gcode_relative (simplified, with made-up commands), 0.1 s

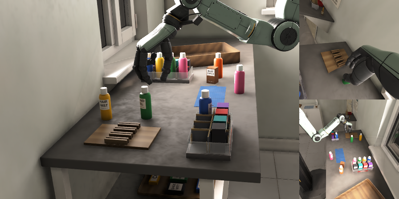R 585 220 161, 0 0 -100, 89 46 0, 30, tips 19 32 148, 31 80 150, 8 81 150, -13 48 79. Base. Camera 393 1310 482, 18 -92 -34, -98 -17 -6

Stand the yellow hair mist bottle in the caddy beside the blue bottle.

G91 G1 X21.0 Y-4.3 Z-0.1 A-0.1 B0.0 C-7.0 S30.3
